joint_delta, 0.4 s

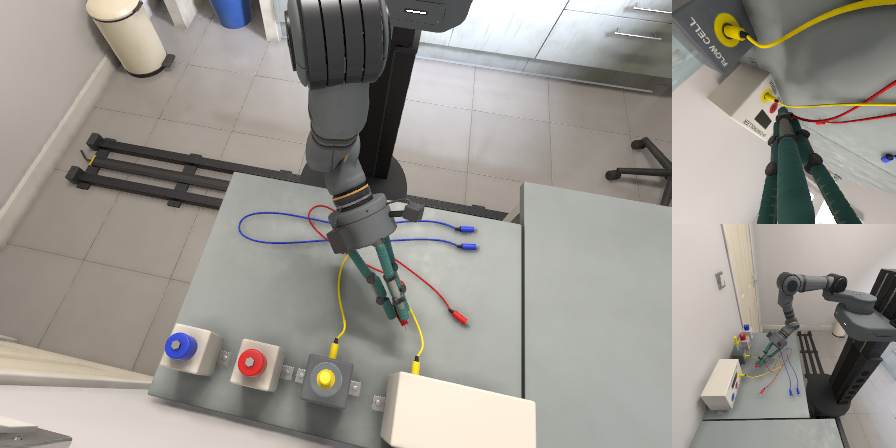R joints 29 -52 78 121 11 -89 110, 614 181 84, 64 54 -54, -41 -36 -84, 15. Torso joints 873. Base. Camera 769 105 722, -41 -9 -91, -22 97 0

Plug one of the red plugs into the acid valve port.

R574455515575675369593485 B500500500
